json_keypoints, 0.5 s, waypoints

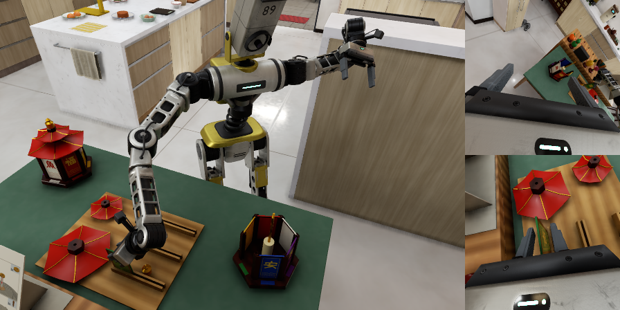R 430 -570 131, -48 -51 -72, -73 68 0, 32. L 304 311 496, 74 -32 -59, -15 -94 32, 110. Base. Camera 1049 -472 953, -71 31 -63, 37 93 3
{"right": {"points": [487.5, -509.0, 216.9, 449.2, -588.0, 131.1, 411.4, -552.5, 131.0]}, "left": {"points": [215.2, 349.1, 566.4, 294.4, 249.8, 516.5, 314.2, 371.5, 475.2]}, "base": [0.0, 0.0, 0.000]}

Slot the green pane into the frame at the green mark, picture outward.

{"right": {"points": [486.3, -511.1, 211.3, 437.1, -578.3, 124.4, 422.5, -564.7, 124.4]}, "left": {"points": [214.8, 349.4, 566.0, 294.1, 250.1, 516.1, 313.9, 371.8, 474.9]}, "base": [-0.4, 0.1, 0.000]}
